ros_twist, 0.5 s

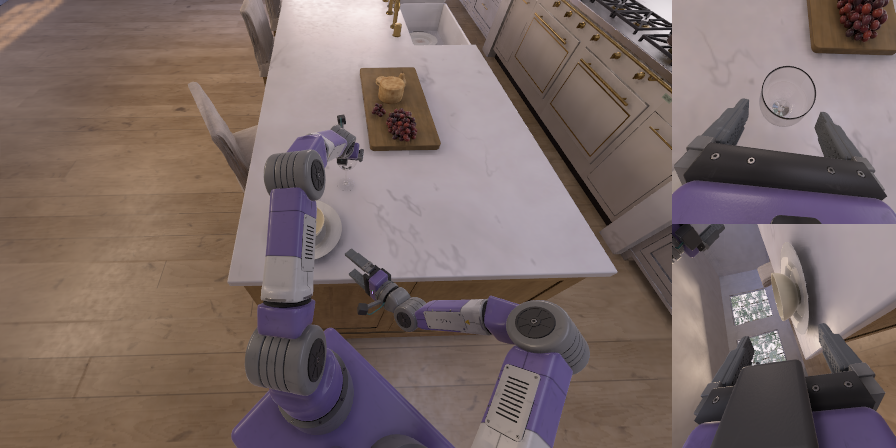R 336 277 1028, 9 97 -21, -2 -21 -98, 94. L 607 554 1106, 51 33 -79, 55 -83 1, 94. Camera 22 49 1816, 41 38 -83, 69 -73 0

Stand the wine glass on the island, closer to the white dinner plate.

right_twist: {linear: {x: 0.000, y: 0.000, z: 0.000}, angular: {x: 0.00, y: 0.00, z: 0.00}}
right_gripper: {position: 0.094}
left_twist: {linear: {x: 0.042, y: 0.030, z: -0.067}, angular: {x: 0.00, y: 0.00, z: 0.00}}
left_gripper: {position: 0.094}
